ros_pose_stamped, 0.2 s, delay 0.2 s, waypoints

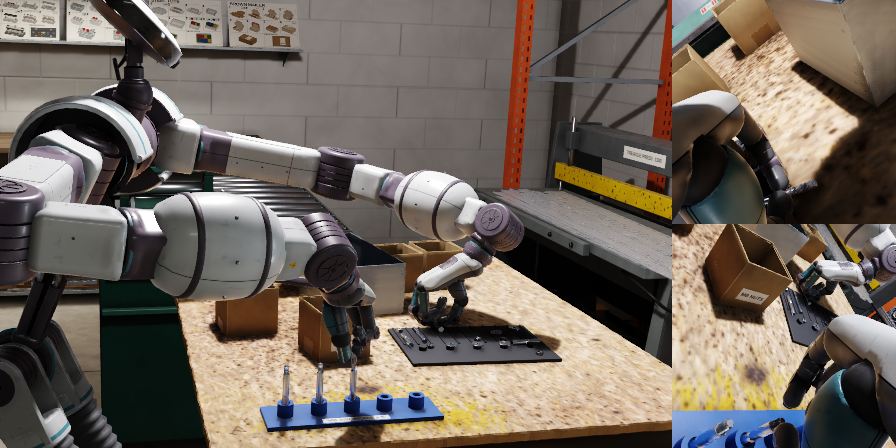R 539 -377 94, 19 2 -98, 35 93 8, 7, tips 24 39 133, 27 77 135, 9 55 93. L 721 65 6, 0 0 -100, 98 21 0, 0, tips 24 -46 133, 28 -67 135, 9 -54 83. Base. Camera 481 -1726 615, 1 98 -21, 100 0 4
right_pose: {position: {x: 0.5386, y: -0.3766, z: 0.0943}, orientation: {x: 0.179, y: 0.979, z: 0.025, w: 0.092}}
right_gripper: {position: 0.0066}
right_thumb: {thumb_x: 0.0238, thumb_y: 0.0388, thumb_z: 0.1327}
right_index: {index_x: 0.0266, index_y: 0.0771, index_z: 0.1350}
right_middle: {middle_x: 0.0086, middle_y: 0.0545, middle_z: 0.0928}
left_pose: {position: {x: 0.7215, y: 0.0649, z: 0.0057}, orientation: {x: 0.630, y: 0.776, z: -0.002, w: 0.001}}
left_gripper: {position: 0.0000}
left_thumb: {thumb_x: 0.0243, thumb_y: -0.0461, thumb_z: 0.1327}
left_index: {index_x: 0.0280, index_y: -0.0671, index_z: 0.1352}
left_middle: {middle_x: 0.0088, middle_y: -0.0538, middle_z: 0.0830}
base: {forward: 0.0000, left: 0.0000, turn_left: 0.000}

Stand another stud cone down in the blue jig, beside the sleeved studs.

right_pose: {position: {x: 0.5561, y: -0.3481, z: 0.1586}, orientation: {x: 0.150, y: 0.973, z: 0.016, w: 0.177}}
right_gripper: {position: 0.0063}
right_thumb: {thumb_x: 0.0239, thumb_y: 0.0386, thumb_z: 0.1327}
right_index: {index_x: 0.0266, index_y: 0.0771, index_z: 0.1349}
right_middle: {middle_x: 0.0086, middle_y: 0.0546, middle_z: 0.0917}
left_pose: {position: {x: 0.7216, y: 0.0639, z: 0.0254}, orientation: {x: 0.631, y: 0.776, z: -0.002, w: 0.001}}
left_thumb: {thumb_x: 0.0250, thumb_y: -0.0493, thumb_z: 0.1318}
left_index: {index_x: 0.0283, index_y: -0.0641, index_z: 0.1340}
left_middle: {middle_x: 0.0087, middle_y: -0.0555, middle_z: 0.0804}
base: {forward: -0.0001, left: -0.0001, turn_left: 0.000}
